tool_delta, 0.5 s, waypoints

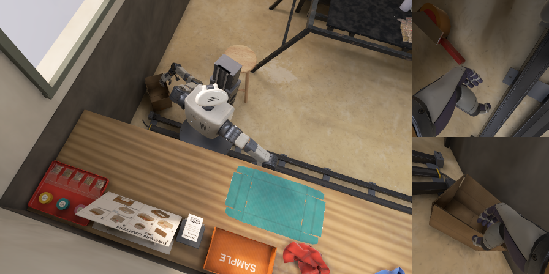R -232 2037 1346, 0 100 0, -94 0 -33, 35, tips 15 22 124, 21 72 125, 4 73 125, -12 74 121, -28 75 109. L 407 2145 539, 55 75 36, 48 -64 60, 56, tips 15 -11 124, 21 -82 126, 4 -82 125, -12 -83 122, -28 -85 109. Base. Camera 2241, 6 92 38, 100 -6 0

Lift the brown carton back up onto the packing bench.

R500501542500500500501t500499499i500500501m500500500r500500500l500500500 L513438466522563446501t500500500i500500500m500500500r500500500l500501500 B500500500
